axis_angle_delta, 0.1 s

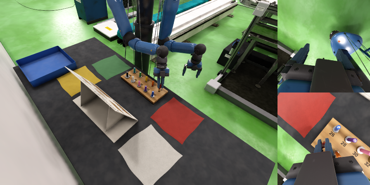R 475 222 79, 44 11 -89, 25 -97 0, 13. L 250 440 32, 0 0 -100, 0 -100 0, 94. Base. Camera 1181 192 786, -65 -11 -75, -20 98 3

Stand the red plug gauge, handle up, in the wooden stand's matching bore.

right position: 0.0 0.0 -0.3; gripper: 0.0
left position: 0.0 0.0 0.0
base: 0.0 0.0 0.0
